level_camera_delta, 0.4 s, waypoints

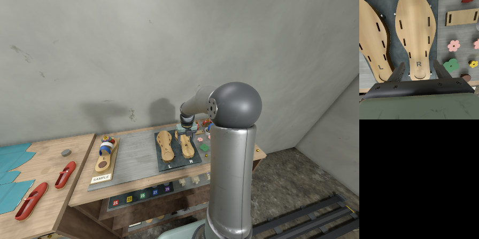R 40 544 510, 0 100 0, 97 0 24, 75. Base. Camera 624, 0 60 80, 100 0 0

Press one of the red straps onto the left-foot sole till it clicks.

R500501500500500500500 B500492500
